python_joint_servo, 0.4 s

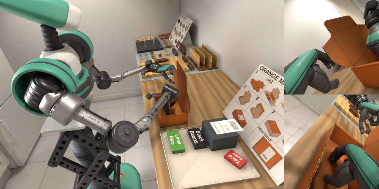R joints 50 20 -62 82 72 -63 -39, 457 53 898, 1 0 -100, 9 100 0, 38, tips 14 19 124, 24 72 125, 6 73 125, -10 40 66, -21 39 60. L joints 13 20 10 84 101 -61 -80, 551 233 986, 52 -58 -63, -42 47 -78, 36, tips 15 -22 124, 23 -72 126, 6 -73 125, -10 -40 66, -21 -39 59. Torso joints 349. Base. Camera 321 -757 1549, 1 84 -54, 99 -9 -12
right.servo_j([0.872, 0.348, -1.090, 1.437, 1.252, -1.094, -0.672])
right.gripper.move(0.038)
right.move_thumb(0.014, 0.019, 0.124)
right.move_index(0.024, 0.072, 0.125)
right.move_middle(0.006, 0.073, 0.125)
right.move_ring(-0.010, 0.040, 0.066)
right.move_little(-0.021, 0.039, 0.060)
left.servo_j([0.219, 0.353, 0.182, 1.460, 1.762, -1.064, -1.392])
left.gripper.move(0.036)
left.move_thumb(0.015, -0.022, 0.124)
left.move_index(0.023, -0.072, 0.126)
left.move_middle(0.006, -0.073, 0.125)
left.move_ring(-0.010, -0.040, 0.066)
left.move_little(-0.021, -0.039, 0.059)
torso.move(0.349)
base.move(0.000, 0.000, 0.000)

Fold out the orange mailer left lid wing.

right.servo_j([0.861, 0.347, -1.093, 1.426, 1.254, -1.081, -0.686])
right.gripper.move(0.023)
right.move_thumb(0.016, 0.025, 0.125)
right.move_index(0.023, 0.072, 0.126)
right.move_middle(0.007, 0.073, 0.125)
right.move_ring(-0.010, 0.040, 0.065)
left.servo_j([0.162, 0.374, 0.188, 1.540, 1.786, -1.126, -1.365])
left.gripper.move(0.037)
left.move_thumb(0.015, -0.021, 0.124)
left.move_index(0.025, -0.073, 0.126)
